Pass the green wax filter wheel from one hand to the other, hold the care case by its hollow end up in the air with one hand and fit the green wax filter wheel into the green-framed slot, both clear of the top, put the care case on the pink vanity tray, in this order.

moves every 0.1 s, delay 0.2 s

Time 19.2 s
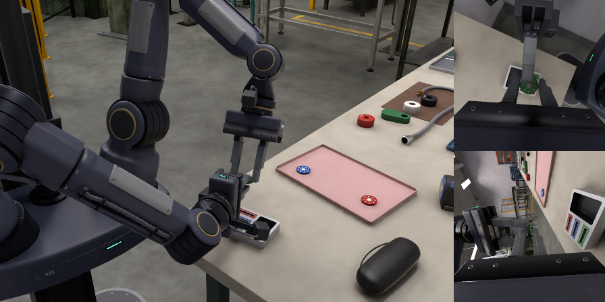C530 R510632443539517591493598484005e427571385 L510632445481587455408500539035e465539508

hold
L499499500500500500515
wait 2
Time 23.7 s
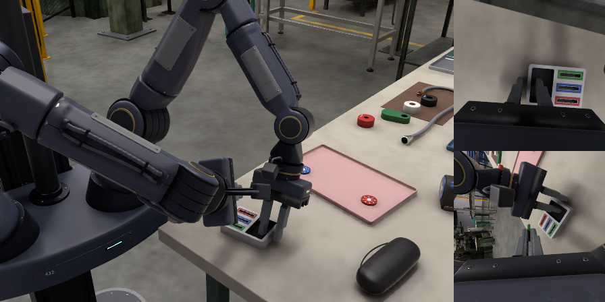C530 R506630432532555577508580440004e420558394 L523660434481594472417500556016e495547489

hold
hold
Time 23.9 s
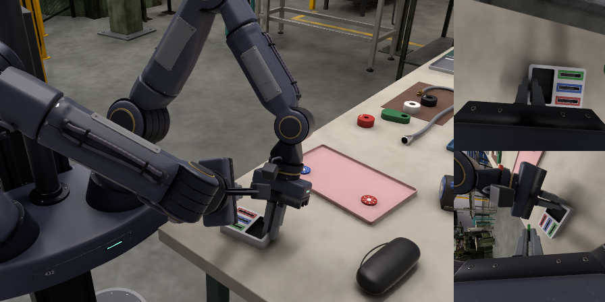C530 R506630432532555577508580440004e420558394 L523660434481594472417500556005e495547489

hold
R499499500498499499500 L499495500
R499499500496499498500 L499491500
R500499499492498498500 L500486501500499500500
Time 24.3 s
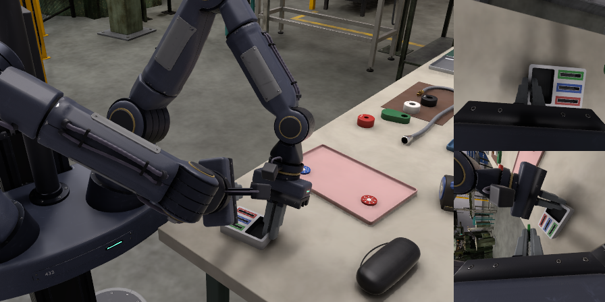C530 R506630432532555577508580440004e420558394 L523660434481594472417500556005e495547489

R501499499489497497500 L501482502500497500500
R502499499486497497500 L504482503500492500500
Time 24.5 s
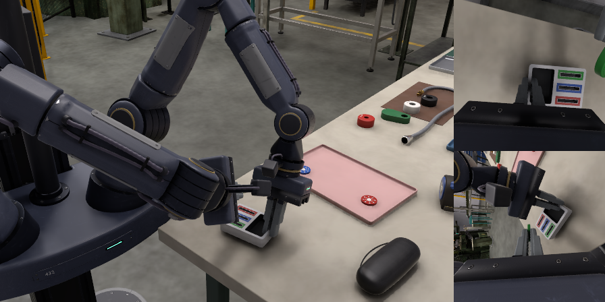C530 R506630432532557575510577437004e419557395 L523657434481594472417500556005e494547490

R501499498485497496500 L506485504500487500500
R502499499486496496500 L508489505500484500500
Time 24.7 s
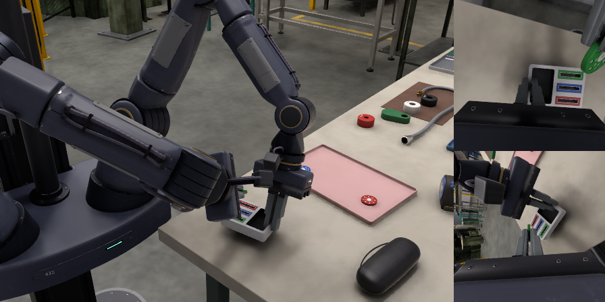C530 R507630431531563571514571431004e419556397 L523654435482594471415500553005e492546491

R502499498486496497500 L510491506500483500500
R502499498486497497500 L511492507500483500500
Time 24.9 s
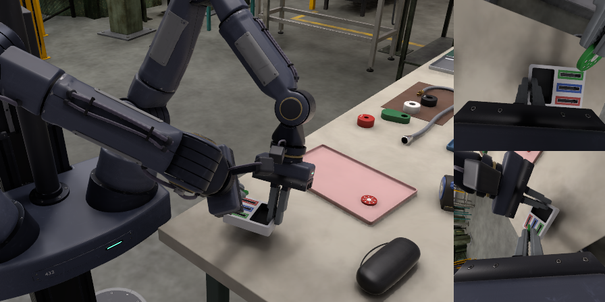C530 R507630431532570564517562424004e419554401 L525651436485594469410500544005e490544493

R502499499486497496500 L511491507500482500500
R502499499485496496500 L510491507500481500500
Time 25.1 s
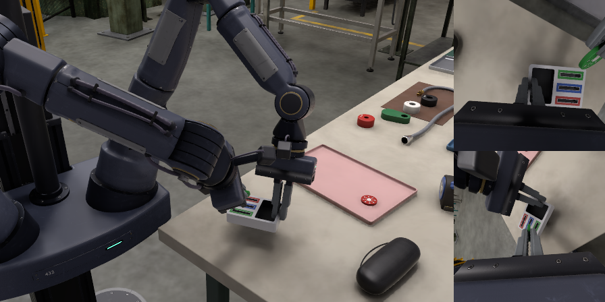C530 R508630430531576557521553418004e419553404 L528649437489594468405500532005e488544494

R502498498485496496500 L510492508500482500500
R502498497486496496500 L511492508500482500500
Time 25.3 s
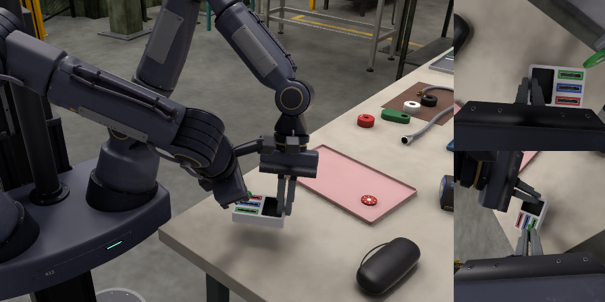C530 R509630430532580550524544413004e418552407 L530647438494594466402500518005e486543495

R502498498486497496500 L510491507500482500500
R502498498486497497500 L510491507500482500500
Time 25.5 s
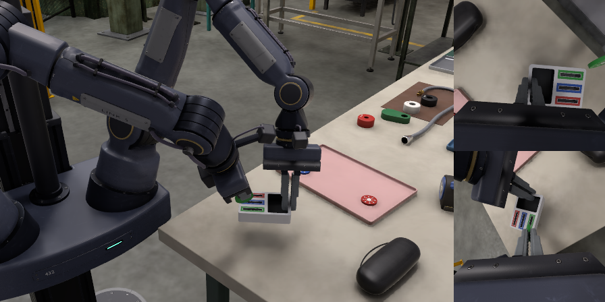C530 R510629430533585542528533410004e418551411 L533646440498594466400500505005e484542496

R502498498486497497500 L510491508500483500500
R502498498487496496500 L510492507500483500500
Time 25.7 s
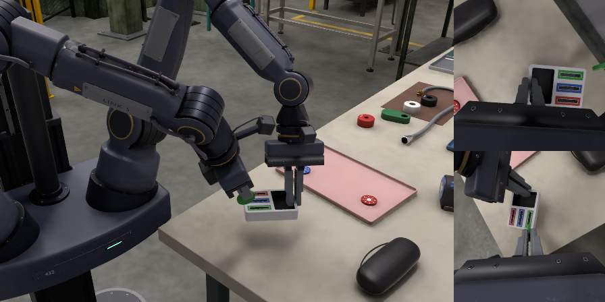C530 R510629429534588533531523408004e417549415 L535644441503594466400500491005e483542497

R502498498487496496500 L509492507500484500500
R501498498491498498500 L506494505500488500500
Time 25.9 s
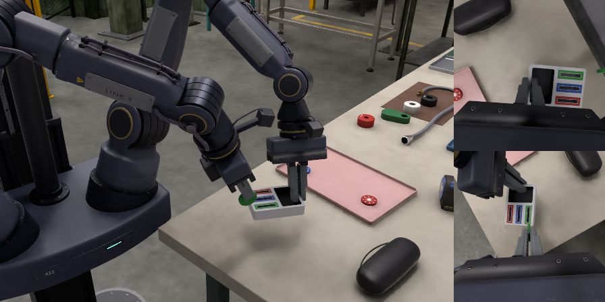C530 R511629429536590525534513407004e417549419 L538643443507594467403500478005e481541498

R500499500494499499500 L504496503500493499500
L501498501500497500500
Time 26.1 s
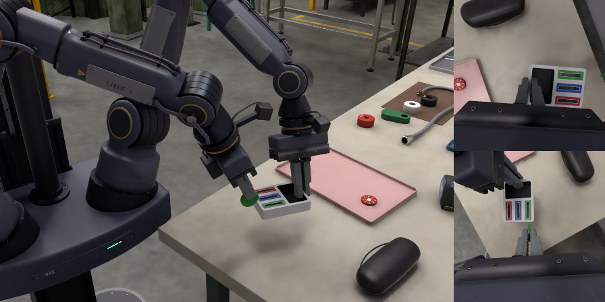C530 R512629428537591518537503407004e416548422 L540641444511594468406500467005e480541499

L499498501500499500500
R499499500
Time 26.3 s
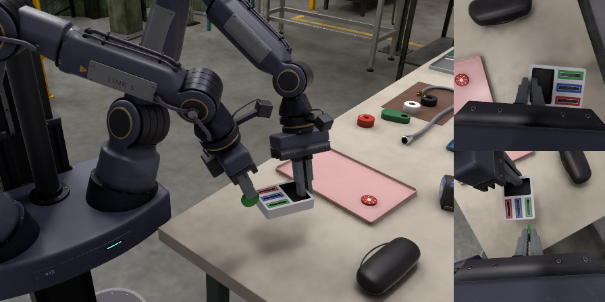C530 R512629428537591515537500407004e416548424 L541641445513594468407500463005e479541499

L498499500
hold
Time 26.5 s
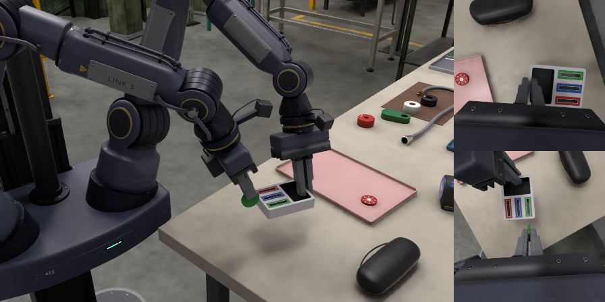C530 R512629428538591515537500407004e416548424 L541641445513594468407500463005e479541499

R502499501
R507499503
R515499507
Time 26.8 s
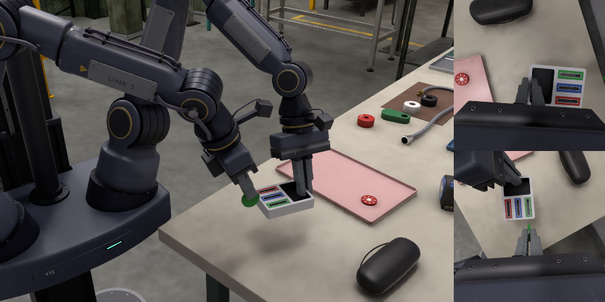C530 R512629428537591515537500407004e416548424 L541641445513594468407500463005e479541499

R520499509
R520500509500499499500
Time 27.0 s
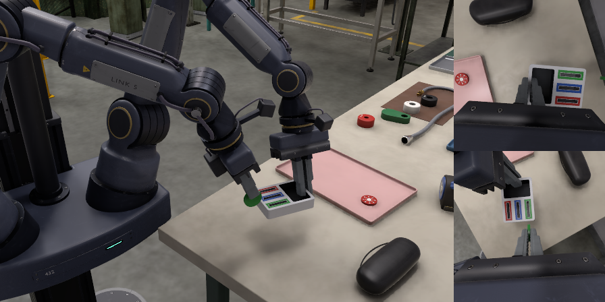C530 R514628429538591515537500407004e418549425 L541641445513594468407500463005e479541499

R517500507
R511500504
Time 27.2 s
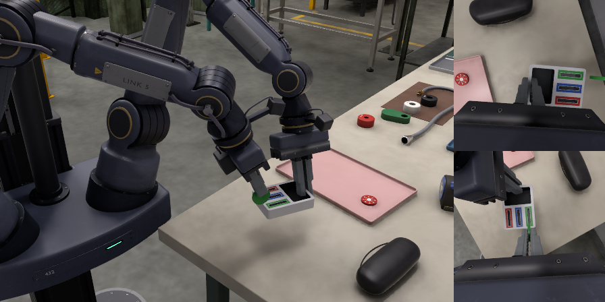C530 R518628430537592515537500407004e421552426 L541641445513594468407500463005e479541499

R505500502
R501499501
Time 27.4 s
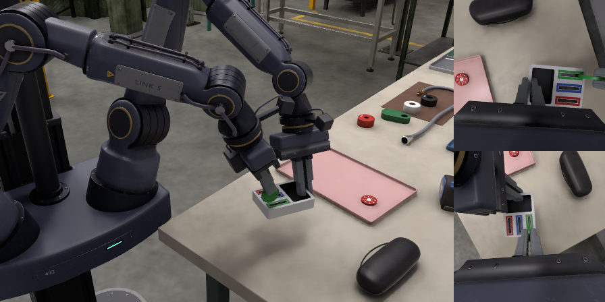C530 R523629432538591515538500407004e425554427 L541641445513594468407500463005e479541499

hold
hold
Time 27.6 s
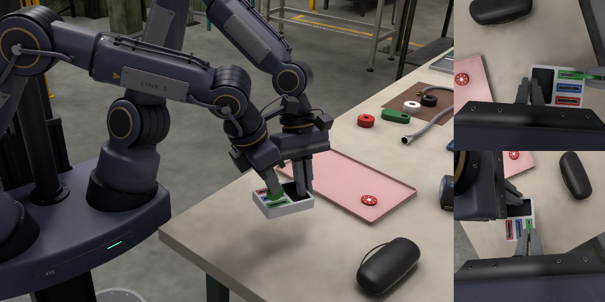C530 R524629432538591516538500407004e426555427 L541641445513594468407500463005e479541499

R499500501
R500501501
R500503501
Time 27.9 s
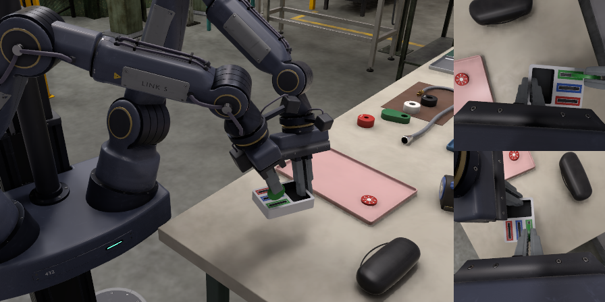C530 R524629433538591516538500407004e426555427 L541641445513594468407500463005e479541499

R500504501
R501504501
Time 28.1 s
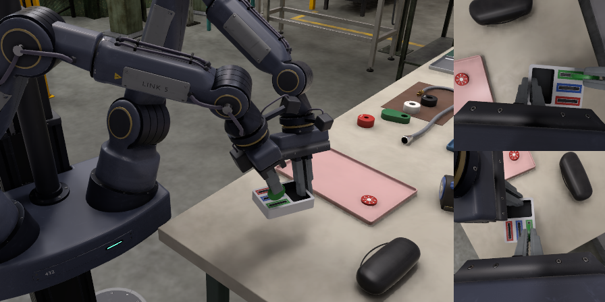C530 R525629433538591516538500407004e426556427 L541641445513594468407500463005e479541499

R501504501
R500504501500500500500
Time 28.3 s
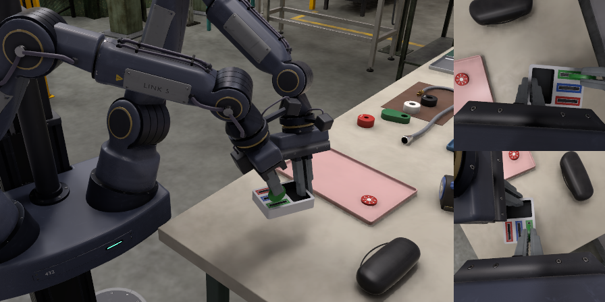C530 R525630433538591516538500407004e427556427 L541641445513594468407500463005e479541499

R500505501
R499506501
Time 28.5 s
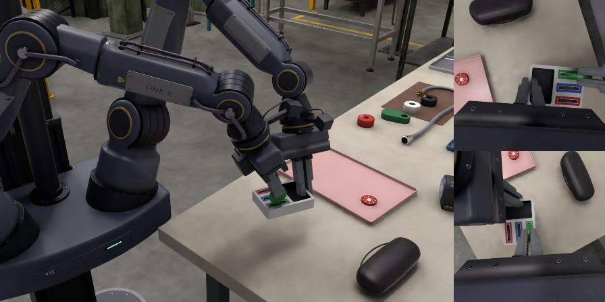C530 R525631433538591516538500407004e427557427 L541641445513594468407500463005e479541499

R499507500
R499507500
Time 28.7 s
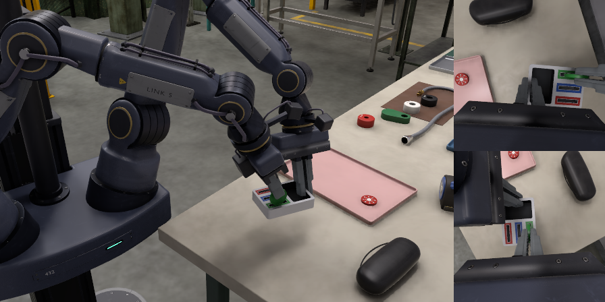C530 R526633433538591516538500407004e428557428 L541641445513594468407500463005e479541499

R499506500
R499504501
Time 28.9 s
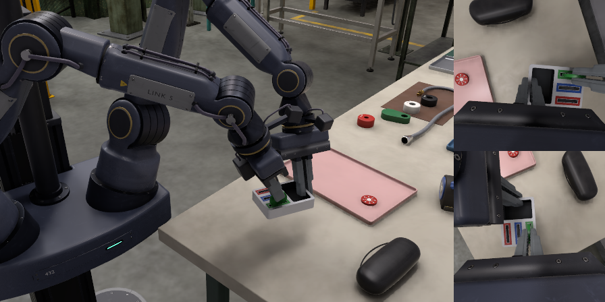C530 R526634433538591516538500407004e428558428 L541641445513594468407500463005e479541499

R498502501
hold
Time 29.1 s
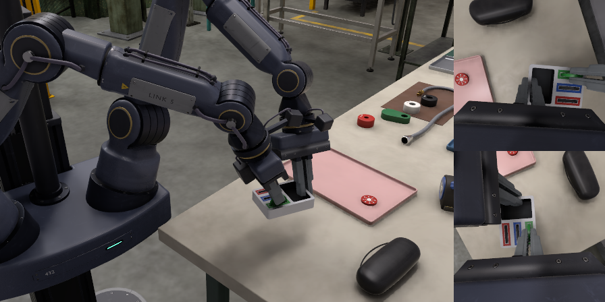C530 R526636433538591516538500407004e429558427 L541641445513594468407500463005e479541499

R498500500
hold
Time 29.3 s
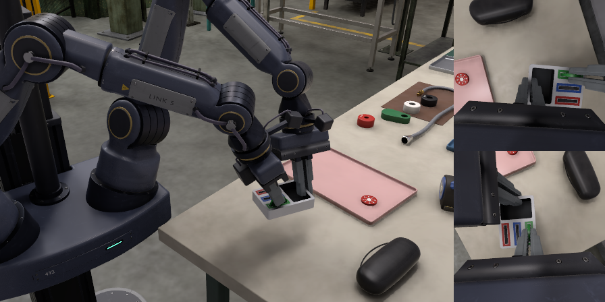C530 R526637433538591515538500407004e429558428 L541641445513594469407501463005e479541499

hold
R499500500500500501518
hold
R499500500500500500500
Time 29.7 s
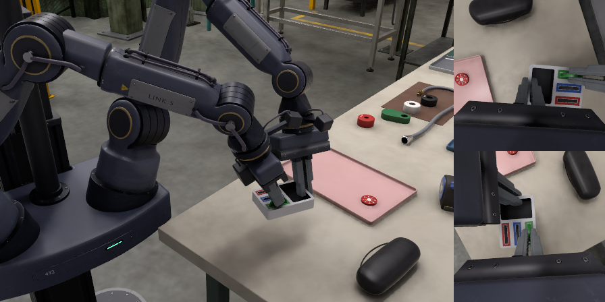C530 R526637433538591516538500407004e429558427 L541641445513594469407501463005e479541499

hold
hold
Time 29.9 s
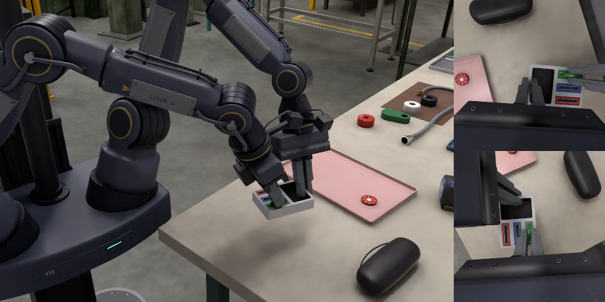C530 R526637433537592516538500407014e429559427 L541641445513594468407501463005e479541499

hold
hold
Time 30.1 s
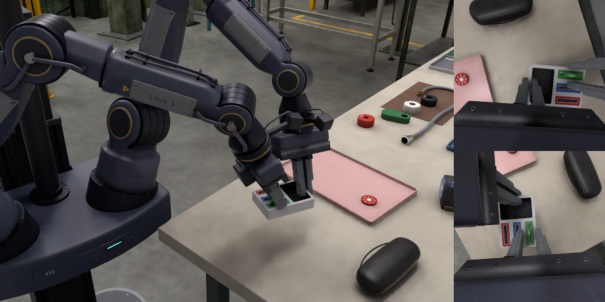C530 R526637433537591516538500407022e429559427 L541641445513594468407500463005e479541499

hold
R497496500
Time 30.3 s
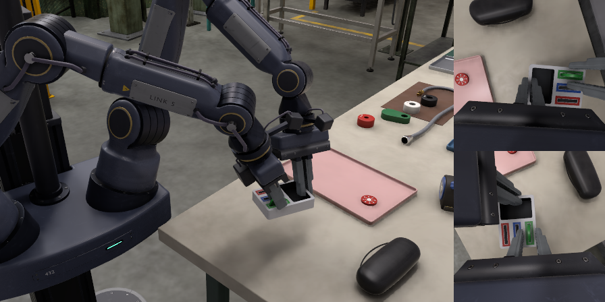C530 R526637433537591516538500407022e429559427 L541641445513594468407500463005e479541499

R496493499
R493487498
R489482496 L500499501
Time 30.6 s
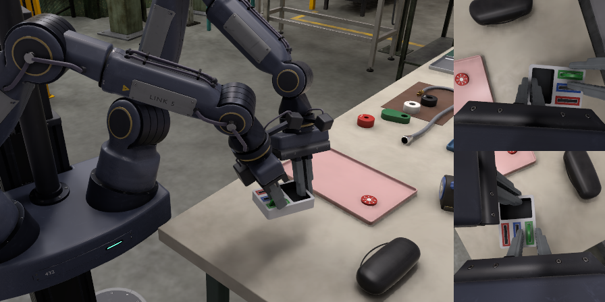C530 R526636433537591516538500407022e429558427 L541641445513594468407500463005e479541499

R481476493 L504499505
R474473490 L510500511
